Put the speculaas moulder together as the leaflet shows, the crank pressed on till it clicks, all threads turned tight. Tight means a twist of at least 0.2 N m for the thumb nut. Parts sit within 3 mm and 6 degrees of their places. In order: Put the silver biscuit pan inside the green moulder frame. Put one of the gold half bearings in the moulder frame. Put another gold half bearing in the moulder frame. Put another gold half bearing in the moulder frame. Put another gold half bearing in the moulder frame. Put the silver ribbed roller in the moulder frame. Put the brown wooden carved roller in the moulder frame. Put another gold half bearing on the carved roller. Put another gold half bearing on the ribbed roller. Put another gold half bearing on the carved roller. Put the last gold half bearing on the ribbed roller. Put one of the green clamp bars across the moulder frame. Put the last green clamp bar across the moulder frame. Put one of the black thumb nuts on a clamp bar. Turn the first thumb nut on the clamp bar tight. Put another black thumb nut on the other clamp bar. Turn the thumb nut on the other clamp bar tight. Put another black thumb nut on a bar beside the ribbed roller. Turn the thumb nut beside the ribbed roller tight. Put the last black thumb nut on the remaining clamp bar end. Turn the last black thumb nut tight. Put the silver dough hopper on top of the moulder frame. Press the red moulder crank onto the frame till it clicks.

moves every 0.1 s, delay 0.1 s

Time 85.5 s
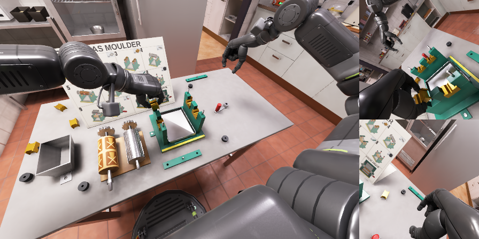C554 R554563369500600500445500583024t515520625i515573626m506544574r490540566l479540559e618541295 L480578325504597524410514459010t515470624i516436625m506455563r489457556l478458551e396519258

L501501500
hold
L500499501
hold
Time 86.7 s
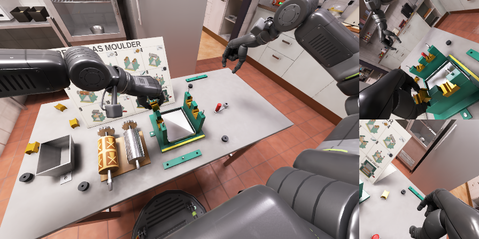C554 R554563369500600500445500583024t515520625i515573626m506544574r490540566l479540559e618541295 L480581326503597524410513459010t515470624i516436625m506455563r489457556l478458551e397520259

L503504497504501512500
L502505497503500510500
L501504498
L500504498
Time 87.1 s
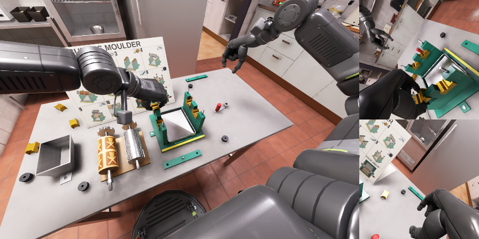C554 R554563369500600500445500584024t515520625i515573626m506544574r490540566l479540559e618541295 L481583326489595528408501460010t515470624i516436625m506455563r489457556l478458551e403512260

L499505498500500500500
L500505498
L500505498t503485496
L500505498e504499502
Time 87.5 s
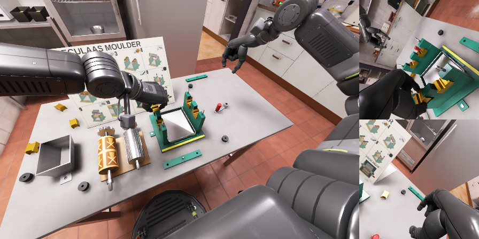C554 R554563369500600500445500583024t515520625i515573626m506544574r490540566l479540559e618541295 L481585326487595529408500460010t515470624i516436625m506455563r489457556l478458551e405512261

L500505499
L500504499
L500504498
L499505498
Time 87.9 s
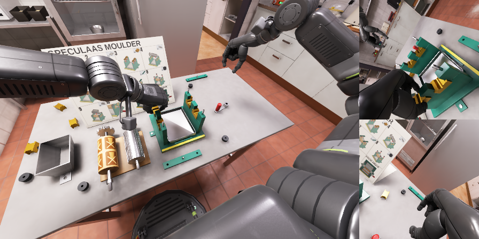C554 R554563369500600500445500583024t515520625i515573626m506544574r490540566l479540559e618541295 L481587326487595529408500460010t516470624i516436625m506455563r489457556l478458551e405512261

L500505498
L500504498
hold
Lt502486496
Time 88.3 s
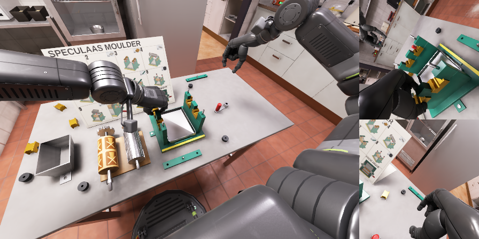C554 R554563369500600500445500583024t515520625i515573626m506544574r490540566l479540559e618541295 L481590325487595529408500460010t515470624i515436625m506455563r489457556l478458551e406512262

hold
hold
L500499499
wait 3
Lt501491498i501509498
Lt500498500i500502500
Lt500501500i500499500
Lt500501500i500499500
Lt500502500i500498500
L499499499t500502500i500498500
Lt500507500i500494500m500500502r500501502l500501501
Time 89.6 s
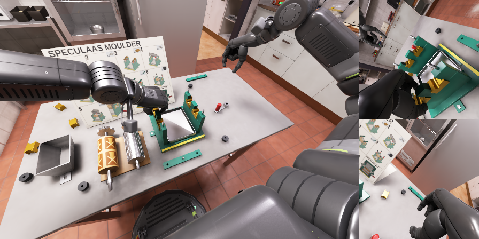C554 R554563369500600500445500583024t515520625i515573626m506544574r490540566l479540559e618541295 L481590325487595529408500460013t515473625i515434626m506455563r489457556l478458551e406513262

Lm500501506r501504504l501503503
Lr500501505l501502505
Lm500500506r500501503
Lm500500506r500499504
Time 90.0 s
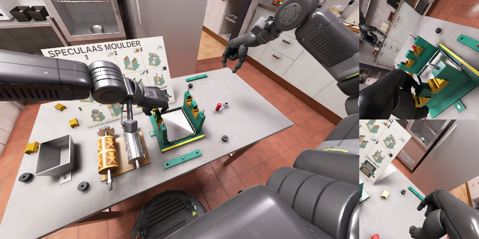C554 R554563369500600500445500583024t515520625i515573626m506544574r490540566l479540559e618541295 L481590325487595529408500460022t514479625i515428626m506456568r490459559l478461554e406513262

Lr500499503l500500502
L499497499r500499503
L499490499r500500502l500500502
L499483499
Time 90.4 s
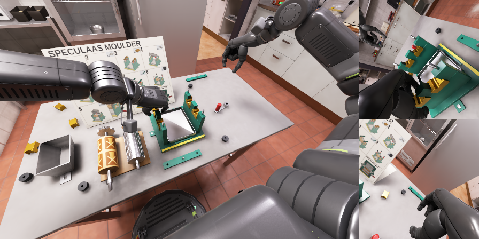C554 R554563369500600500445500583024t515520625i515573626m506544574r490540566l479540559e618541295 L481590325487595529408500460023t514480625i515427626m506457573r490458563l478461557e405513262

L500476498m500500501r500501501l501500502
L500475498r500501501
L500478498
L499484499r500501501
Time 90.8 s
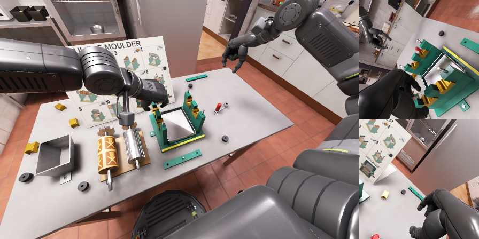C554 R554563369500600500445500583024t515520625i515573626m506544574r490540566l479540559e618541295 L481582325487595529408500460023t514480625i515427626m507457574r490459565l479461559e404511260

L499491499e502495498
hold
hold
hold
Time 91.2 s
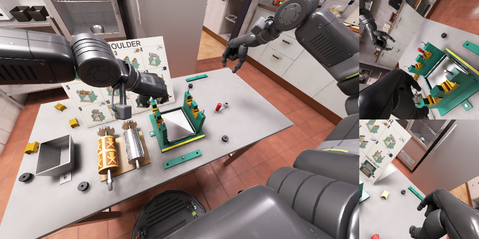C554 R554563369500600500445500584024t515520625i515573626m506544574r490540566l479540559e618541295 L481577325487595529408500460023t514480625i515427626m507457574r490460566l479461559e404509258

Li500499500
Lt500505501i500493501m499499506r500500502
Lt500515501i501482501m499495524r500503515l501502509
Lt501525500i503474500m497472545r498485543l500497531
Lt501526497i506478498m497448541r497447552l496470547
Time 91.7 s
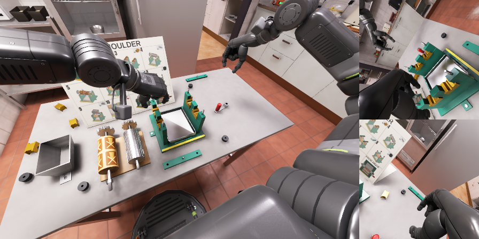C554 R554563369500600500445500583024t515520625i515573626m506544574r490540566l479540559e618541295 L481578325487595529408500460040t514489626i516414627m507455592r490463577l480463566e404509258

Lt501518497i505486497m498450523r498433535l492441534
Lm502470505r500457511l492445512
Lt500503499m501483500r500482499l498469496
Lm501491500r500492499l500488495
